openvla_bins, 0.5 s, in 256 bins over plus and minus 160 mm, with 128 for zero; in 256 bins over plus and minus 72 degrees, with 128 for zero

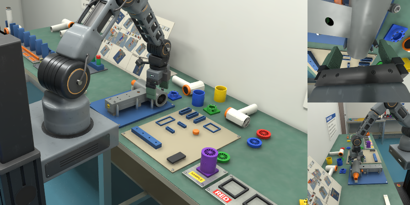R 16 -48 1586, -2 86 50, 49 -43 76, 94. Base. Camera 787, 4 -88 -48

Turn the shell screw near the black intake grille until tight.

122 120 140 128 128 128 252 128 128 128
